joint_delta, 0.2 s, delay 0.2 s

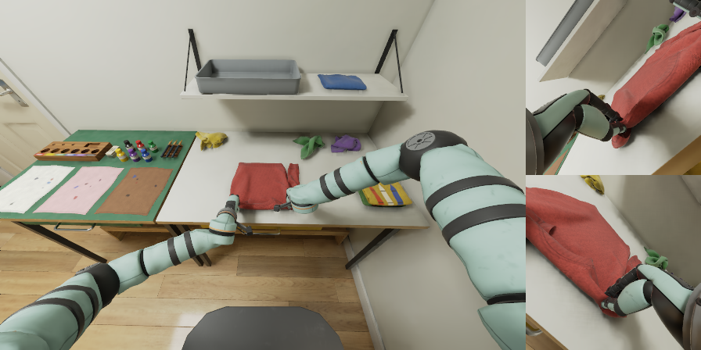R joints 93 34 -123 94 -159 53 -75, 523 -106 810, 0 0 -100, 100 1 0, 0, tips 13 31 105, 19 41 105, 3 38 104. L joints 33 32 -59 99 -2 -74 102, 521 106 809, 46 0 -89, -89 1 -46, 0, tips 15 -30 104, 18 -41 105, 4 -36 103. Torso joints 278. Base. Head 0 41. Camera 124 1 1406, 69 0 -73, 0 -100 0

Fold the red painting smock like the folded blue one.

R494497498504485511510500t506541473i494470481m502488492 L489495497497471503515500t505459473i494529480m501511493 E500500
